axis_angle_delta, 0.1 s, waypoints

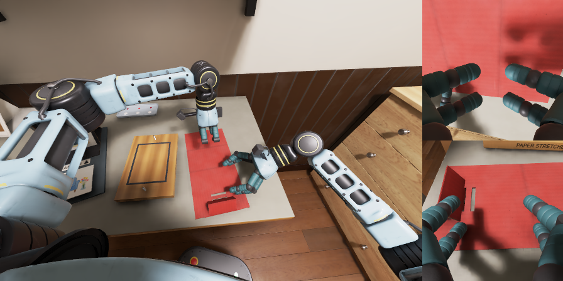R 357 3 35, -34 77 -54, 92 40 -1, 71, tips 19 -44 131, 19 43 131, -19 59 129, -19 -41 131. L 472 110 52, -15 -6 -99, 90 40 -16, 22, tips 19 19 109, 19 -19 109, -19 -19 109, -19 19 109. Base. Head 13 50. Camera 130 17 469, 63 15 -76, 23 -97 0

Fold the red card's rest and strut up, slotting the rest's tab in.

right position: 0.8 0.4 1.0; rotation: 0.05 -0.55 0.83 1.2; gripper: 7.5; thumb: 0.0 -0.2 0.0; index: 0.0 0.3 0.0; middle: 0.0 0.5 -0.2; ring: 0.0 -0.6 0.0
left position: 1.1 0.6 -0.2; rotation: -0.19 -0.94 0.27 0.1; gripper: 2.3; thumb: 0.0 0.0 0.0; index: 0.0 -0.1 0.0; middle: 0.0 0.0 0.0; ring: 0.0 0.1 0.0
base: 0.0 0.0 0.0
